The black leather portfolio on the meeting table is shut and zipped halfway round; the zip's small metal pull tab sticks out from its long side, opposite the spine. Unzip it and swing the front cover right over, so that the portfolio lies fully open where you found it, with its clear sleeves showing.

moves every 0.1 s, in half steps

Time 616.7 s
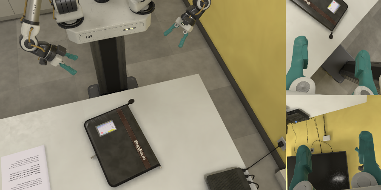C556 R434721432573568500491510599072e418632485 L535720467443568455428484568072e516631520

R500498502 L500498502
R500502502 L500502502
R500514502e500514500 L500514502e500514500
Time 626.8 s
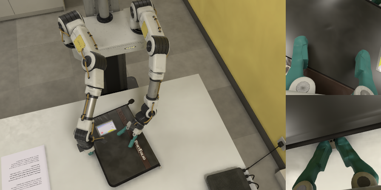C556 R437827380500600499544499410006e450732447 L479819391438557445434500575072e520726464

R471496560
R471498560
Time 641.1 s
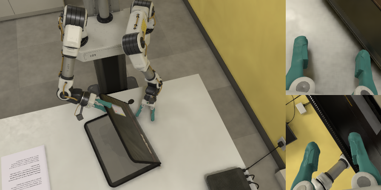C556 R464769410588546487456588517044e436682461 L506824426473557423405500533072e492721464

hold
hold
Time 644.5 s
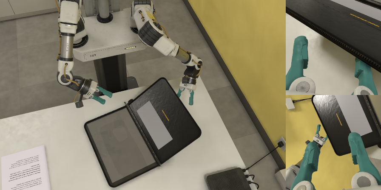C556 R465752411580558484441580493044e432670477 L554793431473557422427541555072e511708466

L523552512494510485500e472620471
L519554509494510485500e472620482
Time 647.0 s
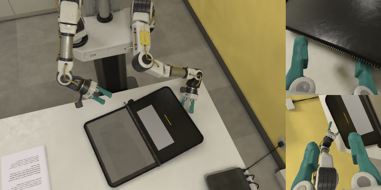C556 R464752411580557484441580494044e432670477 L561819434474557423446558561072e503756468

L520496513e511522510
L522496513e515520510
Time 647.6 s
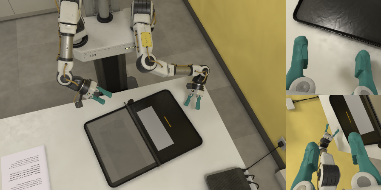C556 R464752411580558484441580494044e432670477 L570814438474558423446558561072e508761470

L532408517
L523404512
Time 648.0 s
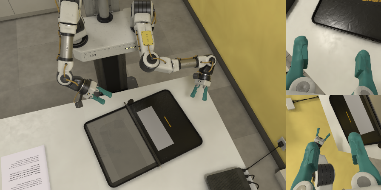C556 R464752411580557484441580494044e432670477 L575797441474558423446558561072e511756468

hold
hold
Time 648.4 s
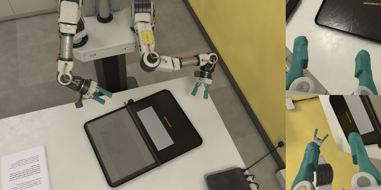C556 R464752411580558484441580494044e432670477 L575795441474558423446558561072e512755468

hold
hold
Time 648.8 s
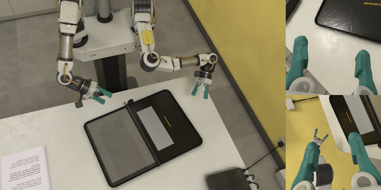C556 R464752411580558484441580494044e432670477 L575795441474557423446558561072e512755468

hold
hold
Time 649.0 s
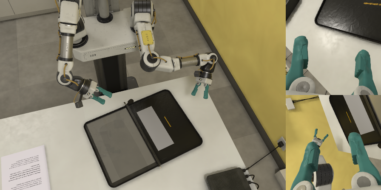C556 R464752411580558484441580494044e432670477 L575795441474557423446558561072e512755468

done
